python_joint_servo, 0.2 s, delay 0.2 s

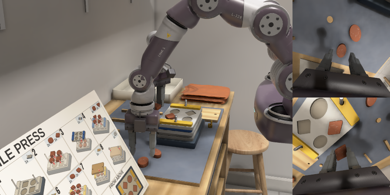R joints -24 36 15 81 0 47 54, 490 1 118, 1 1 -100, 51 86 2, 32. L joints 8 29 29 91 -1 32 90, 460 249 57, 0 1 -100, -99 -14 0, 48. Torso joints 674. Base. Camera 151 1191 548, 29 -91 -31, -95 -30 -1
right.servo_j([-0.415, 0.629, 0.269, 1.406, 0.003, 0.818, 0.949])
right.gripper.move(0.032)
left.servo_j([0.146, 0.501, 0.500, 1.580, -0.010, 0.556, 1.570])
left.gripper.move(0.048)
torso.move(0.674)
base.move(0.000, 0.000, 0.000)

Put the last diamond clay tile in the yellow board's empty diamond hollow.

right.servo_j([-0.446, 0.357, 0.392, 1.740, 0.007, 0.644, 1.299])
right.gripper.move(0.028)
left.servo_j([0.145, 0.503, 0.500, 1.578, -0.011, 0.556, 1.571])
